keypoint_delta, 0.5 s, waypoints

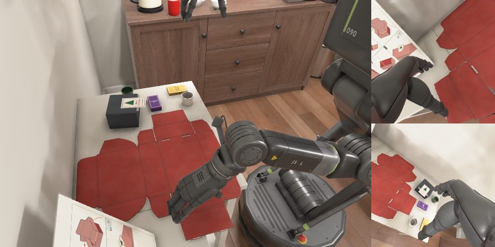R 59 273 769, -1 100 -1, -97 -1 -26, 96, tips 15 -12 123, 21 106 124, 4 106 125, -13 107 122, -28 104 102. L 26 567 328, 7 100 2, 96 -7 27, 96, tips 15 12 123, 21 -106 124, 4 -106 125, -12 -107 122, -28 -104 102. Base. Camera 1444, 0 68 73, 100 0 0

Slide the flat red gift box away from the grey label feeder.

R399577451491506478484494523 L500500500 B500500500
